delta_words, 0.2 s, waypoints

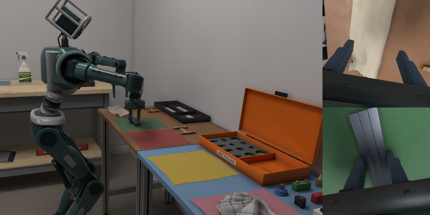R -141 507 1827, -1 100 1, -93 0 -37, 35. L -259 416 2110, 1 100 0, 93 -1 38, 75. Base. Camera 526, 1 23 97, 100 -3 0

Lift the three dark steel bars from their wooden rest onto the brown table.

R right 0 tipaway 0 close 12 L right 0 B500500500
